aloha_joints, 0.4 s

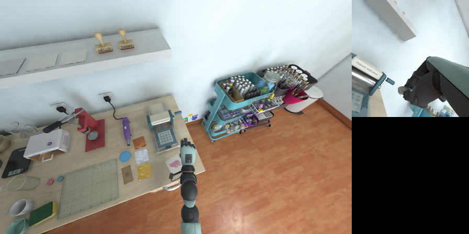R joints 17 -15 110 0 -3 0, 481 -131 873, 79 -24 -57, 54 -17 82, 2, tips 15 34 124, 21 51 126, 5 52 125, -12 43 56, -28 40 51. Torso joints 236. Base. Head -17 57. Camera 266 -20 1508, 52 -16 -84, -30 -96 0
[0.293, -0.264, 1.920, 0.005, -0.046, 0.002, 0.02, 0.015, 0.034, 0.124, 0.021, 0.051, 0.126, 0.005, 0.052, 0.125, -0.012, 0.043, 0.056, -0.028, 0.040, 0.051, 0.236, 0.000, 0.000, 0.000, -0.300, 1.001]

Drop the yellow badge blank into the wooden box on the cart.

[0.290, -0.264, 1.921, 0.007, -0.047, 0.003, 0.00, 0.016, 0.044, 0.121, 0.020, 0.042, 0.123, 0.005, 0.049, 0.123, -0.012, 0.044, 0.056, -0.027, 0.039, 0.051, 0.236, 0.033, -0.124, 0.001, -0.299, 1.001]
